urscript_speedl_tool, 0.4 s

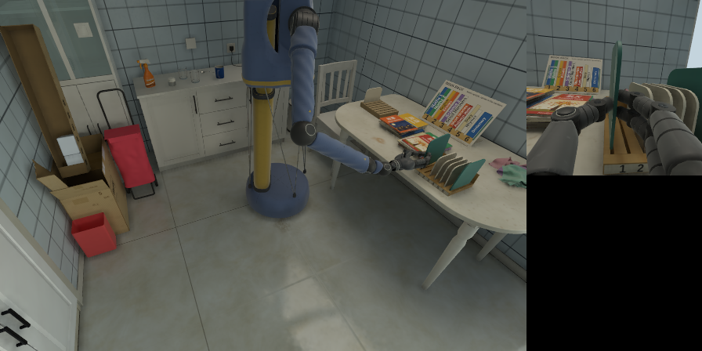R 896 886 1240, 94 -10 33, 33 -1 -94, 0, tips 0 -11 175, 15 12 178, -15 11 178. Base. Camera 1754, 1 64 77, 100 -1 0

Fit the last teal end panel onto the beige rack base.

speedl(in_tool([-0.031, 0.001, -0.012, 0.00, -0.13, -0.02]), a=5)
rq_move(255)
set_thumb([0.000, -0.003, 0.003])
set_index([0.000, -0.003, 0.000])
set_middle([0.000, 0.000, 0.000])
set_base([0.000, 0.000, 0.000])
